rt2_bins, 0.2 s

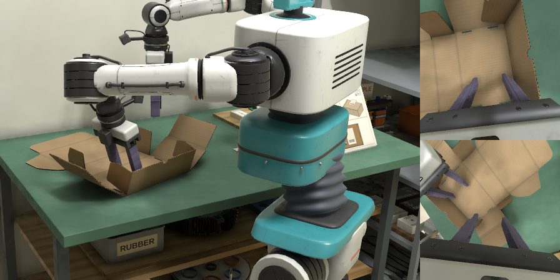R 500 -101 154, -3 1 -100, 54 -84 -3, 67. L 470 60 18, -6 -30 -95, -98 18 0, 69. Base. Camera -509 1312 707, 48 -81 -35, -85 -52 4

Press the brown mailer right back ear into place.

0 140 125 120 130 129 177 62 128 128 128 128 128 128 117 128 128 128
